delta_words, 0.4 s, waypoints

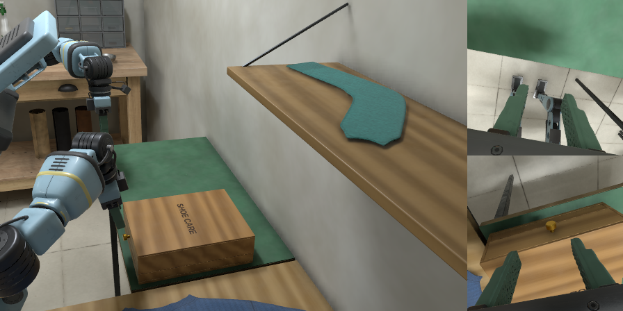R -249 653 956, 17 97 19, -34 -12 93, 60. L -383 615 1364, 7 98 -16, 35 -18 -92, 40. Base. Camera 799, 3 44 90, 100 -6 0

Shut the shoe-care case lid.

R right 2 up 38 near 18 tipaway 2 ccw 1 tipleft 8 L right 0 B500500500
